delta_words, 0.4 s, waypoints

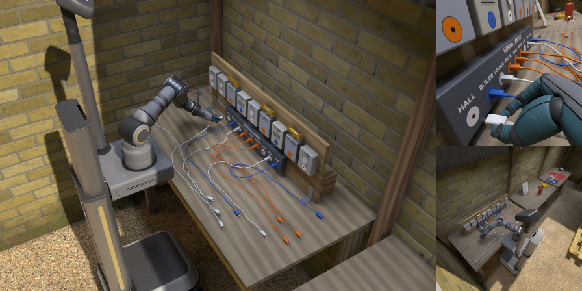R -9 1248 1760, 70 59 40, 49 0 -87, 4, tips 13 26 105, 14 48 106, 6 37 54. Base. Camera 1318, -1 63 78, 100 1 0

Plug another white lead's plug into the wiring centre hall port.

R right 18 down 9 cw 3 close 4t500511497i502489496m500500500
